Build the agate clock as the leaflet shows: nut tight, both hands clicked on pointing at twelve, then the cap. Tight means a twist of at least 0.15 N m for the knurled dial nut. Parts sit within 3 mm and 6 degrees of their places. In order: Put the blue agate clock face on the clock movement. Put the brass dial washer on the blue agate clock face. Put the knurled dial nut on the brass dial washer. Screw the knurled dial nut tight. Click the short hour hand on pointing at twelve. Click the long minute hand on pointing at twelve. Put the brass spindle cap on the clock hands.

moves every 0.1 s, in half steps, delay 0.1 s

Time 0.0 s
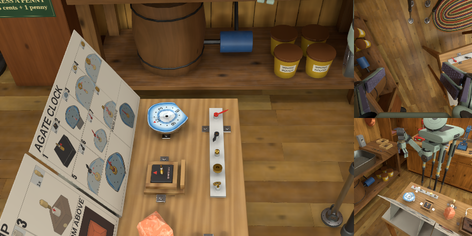C547 R559657516500600500462500408120e634639542

hold
R490504493500502500500
R475508480500506500500e474498504
R456514465500510500500e456492503
R441520454500514500500
R428526443500516500500e428482497
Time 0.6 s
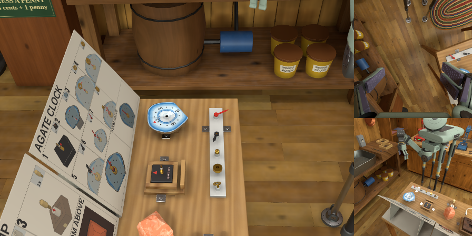C547 R553659511500600500457500410120e629638542

R417530434500516500500
R409532429500516502500
R405532425500516502500e393494486
R407532427500516502500e380516489
R405536425498516502500e375526483
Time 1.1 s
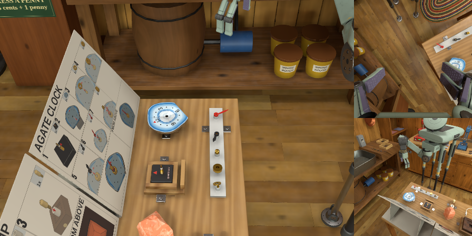C547 R530667492501600501444501417120e605633539

R407538427498516502500e392514470
R409540427500516502500e394518464
R407544427500516504500e393530460
R411550429500516504500e405528457
R415560434500516502500e417522452
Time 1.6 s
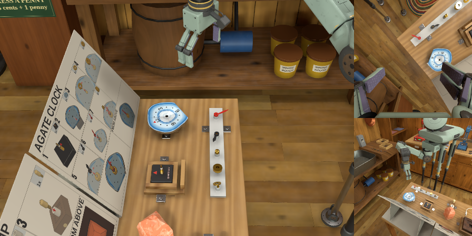C547 R505678473501600500432501427120e574639530

R420570436500516502500
R430576445500516502500
R439578454498516502500
R452570465498516504500
R464558473500516504500
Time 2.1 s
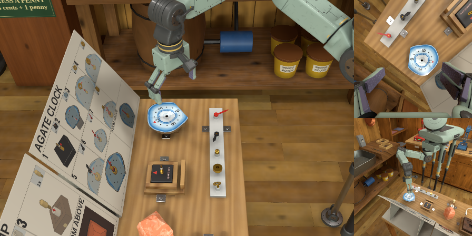C547 R486697458501600500421501438120e554646518

R477540482500514502500
R485526489500512502500
R492512495500508502500
hold
hold
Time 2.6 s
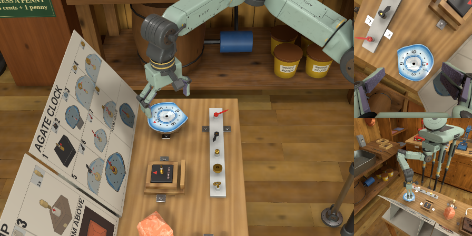C547 R482705454500600500415500447120e549650514

R498504500
R494520500
R492538499
R490546499
R490544497
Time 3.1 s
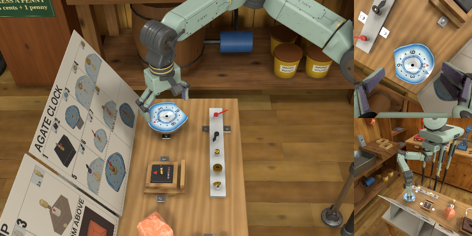C547 R480711454500600500415500447120e548652514

R492536499
R496526500500502500500
R500516500
R500510500
hold
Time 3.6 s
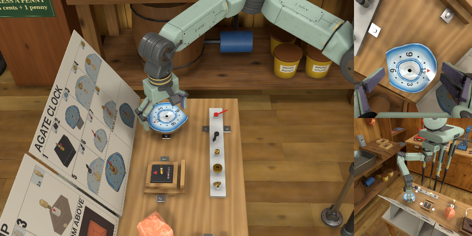C547 R479718454500600500415500447120e547656514

hold
R500500500500500500484
hold
hold
hold
hold
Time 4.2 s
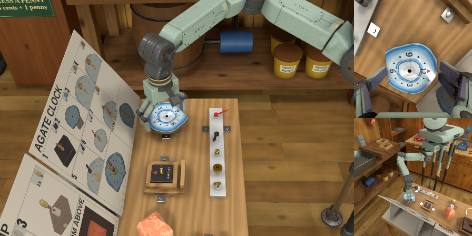C547 R479719454500600500415500447110e547657514

hold
hold
R500500500500500500490
hold
hold
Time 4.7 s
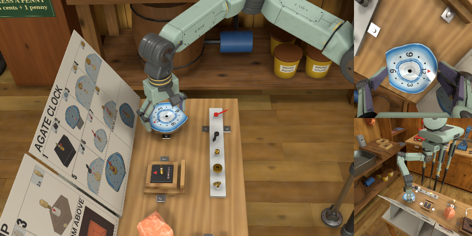C547 R479719454500600500415500447110e547657514

hold
hold
R500492500
R500480498
R499464490500506500500
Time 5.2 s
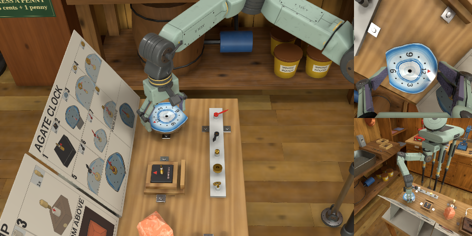C547 R479718454500600500415500447110e547656514

R500452476500512500500
R497450452500518500500
R495456427500524500500
R494474413500526500500
R495486407500526500500
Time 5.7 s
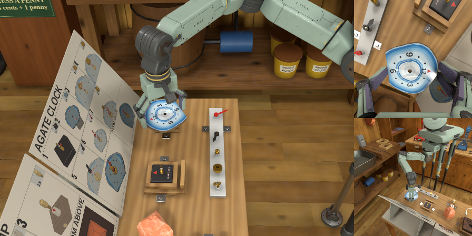C547 R479707444500600500409500459110e544651506

R495494403500526500500
R495498405500526502500
R495502405500526502500
R496502414500526502500
R497504428498526502500
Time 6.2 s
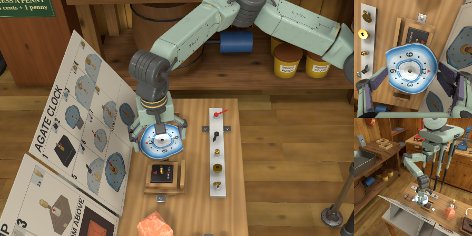C547 R477706418500600501401500483110e536650486

R496508446498526502500
R496508466500520500500
R499504480500514500500
hold
hold
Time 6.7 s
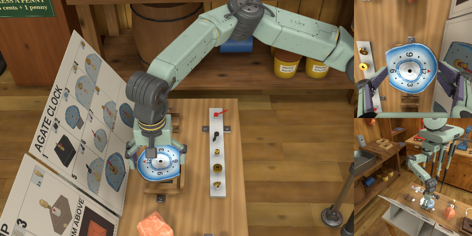C547 R476707405500600500400500504110e533651475

R498498500
hold
R500500500
R500500500500502500500
R500504500
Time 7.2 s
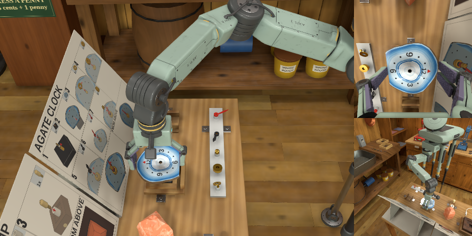C547 R476707405500600500400500504110e533651475

R498508500
R498510500
R500510500
R500510500
R500508500
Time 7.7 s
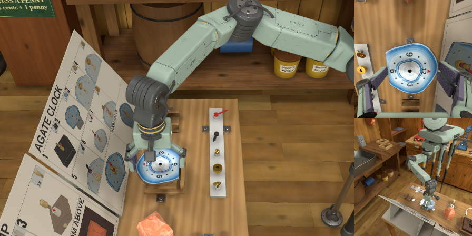C547 R476710405500600500400500505110e533652475

R500508500
R502510500
R502510500
R500510500
R500510500
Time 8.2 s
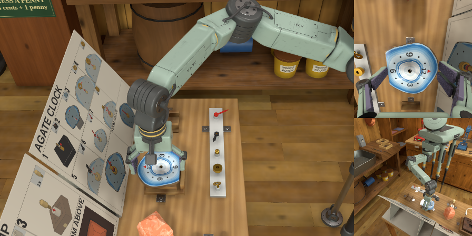C547 R476713405500600500400500505110e532653476

R500510500
R500510500
R500510500
R500510500
R500508502
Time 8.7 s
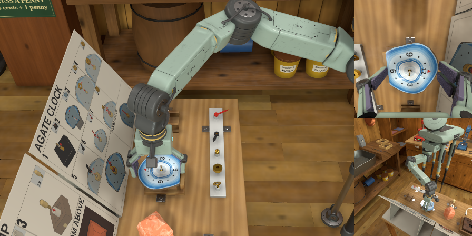C547 R476716405500600500400500505110e532654476

R500506502
hold
hold
R500500500500500500510
hold
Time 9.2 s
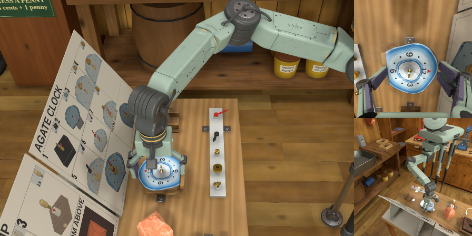C547 R476717405500600500400500505110e532655476

hold
hold
hold
hold
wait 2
R500488500
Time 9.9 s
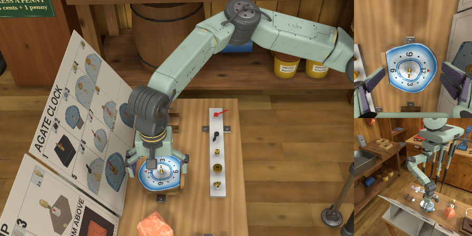C547 R476717405500600500400500505120e532655476

R500474498500500500460
R504456498500496500460
R516446497500494500460
R549452489500490500460
R582470482500486500460
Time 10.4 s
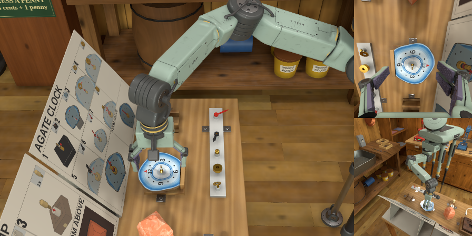C547 R479707404500600500400500502102e533651476

R598486477500486500460e510494533
R604496477500486500460e506502528
R598508479500486498460e506498523
R588516480500486498464e499510514
R567526487500486498500e489534509
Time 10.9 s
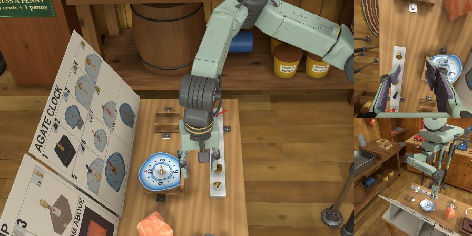C547 R504705399499600500401499489056e536647483

R545534491500484498500e488538505
R525528494500488498500
R514518495500492498500
hold
hold
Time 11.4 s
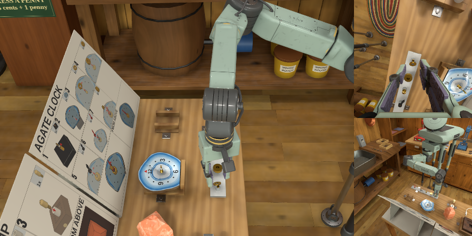C547 R513712397500600500402500478034e534653485

hold
R500514500500498500500
R502530502500496500500
R502532502
R502526500
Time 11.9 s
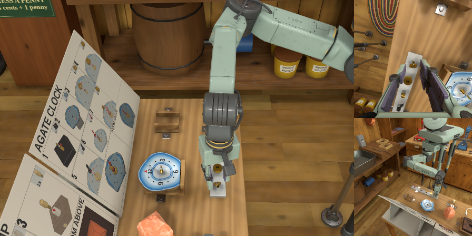C547 R514716397500600500403500477034e534655485

R500518500
R500512500
hold
hold
R500500500500500500482
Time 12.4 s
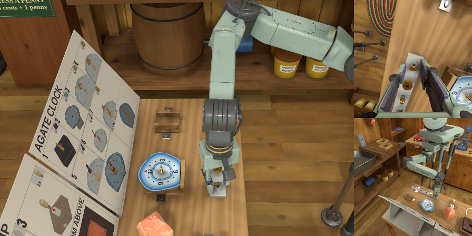C547 R514719397500600500403500477034e533657485

hold
hold
hold
hold
hold
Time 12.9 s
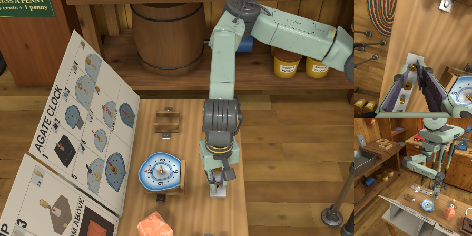C547 R514719397500600500403500477019e533657485

R500500500500500500495
hold
hold
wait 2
R498500506
R497500510
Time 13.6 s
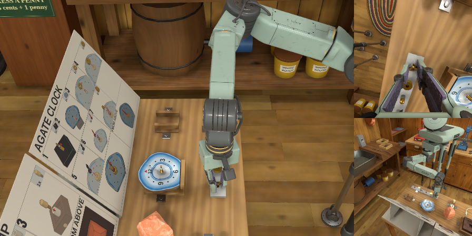C547 R514719397500600500403500477019e533657485

R499502508
R500506502
R500510500
R500514500
hold
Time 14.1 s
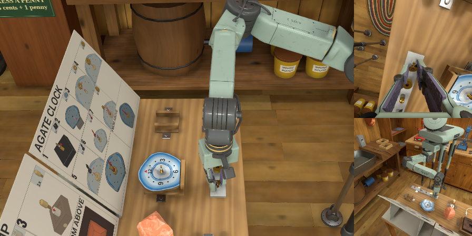C547 R513720398500600500403500477019e533657486

hold
R500504502
R500500502
R500498502
hold
hold
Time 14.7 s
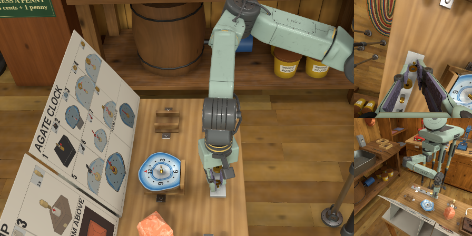C547 R513720398500600500403500477019e533657487

hold
R500492500
R498480500
R496464502502496500500
R488450501504494502500
R470440504506492504500
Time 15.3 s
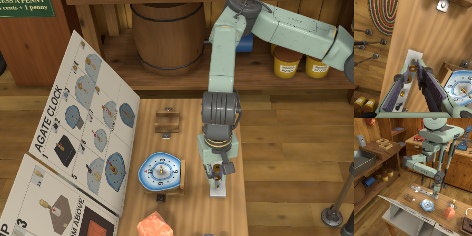C547 R513714399500600501403500475019e534655486

R449440508508488505500
R423456513510486503500
R405480515512488503500
R403494517512488505500
R413502516510486507500
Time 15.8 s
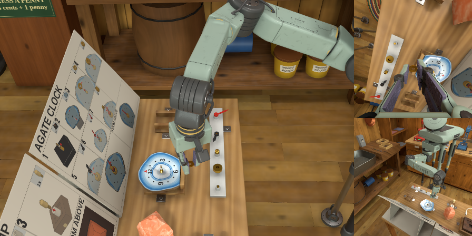C547 R494703402497600509406500465019e534650479

R429506513510486507500
R445510510510488505500
R464510505508490505500
R478508502506492504500
R492504501
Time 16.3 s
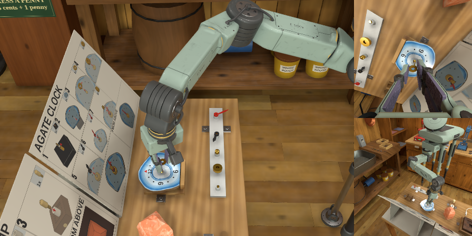C547 R479704404492598516411500455019e532652471

hold
hold
hold
R500502500
R500506500
R500510500
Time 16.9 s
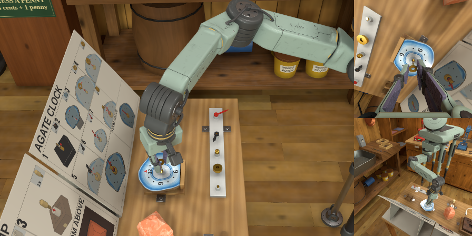C547 R478705404491598517411500454019e532652471

R500512498498500500500
R500512500
R500512500
R500512500
R500512500
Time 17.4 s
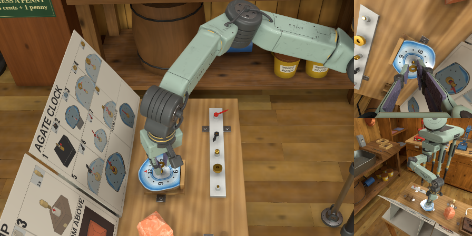C547 R478708404491598516411499454019e532654471

R500510500
R500510500
R500512500
R500510500
R500510500
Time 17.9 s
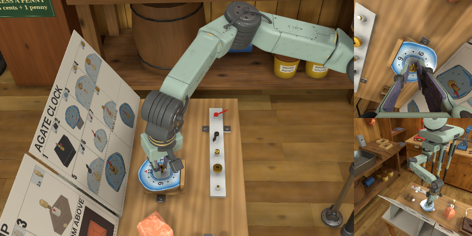C547 R478711404491598516411499454019e531655472

hold
R500504500
hold
hold
R500500500
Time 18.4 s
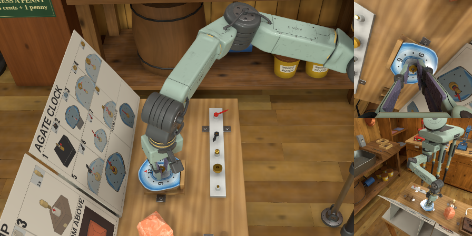C547 R478712404491598516411499454019e531656472

R500496500
R500494500
R498496498
R498498496
R500500498502500498500
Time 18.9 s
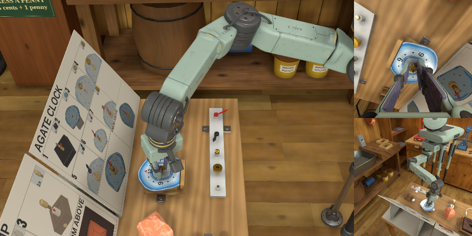C547 R478712404491598516411499454019e531655472

R500502500504500498500
R500504502
R500506500
hold
hold
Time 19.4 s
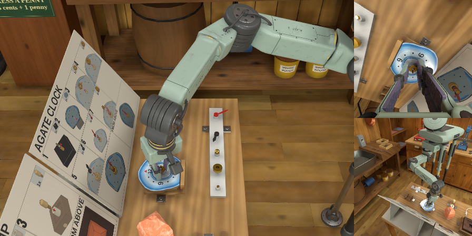C547 R478712404492598517411501454019e531656470

hold
R500500500500500500514
hold
hold
hold
hold
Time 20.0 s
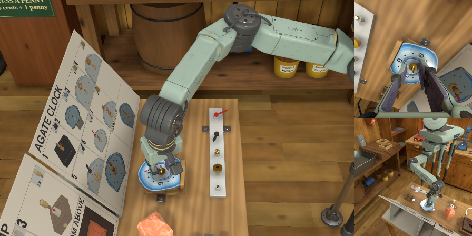C547 R478712404492598517411501454032e531656470

hold
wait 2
R500486500
R504472502500498500500
R524462504498488496500
R552462506496474494500
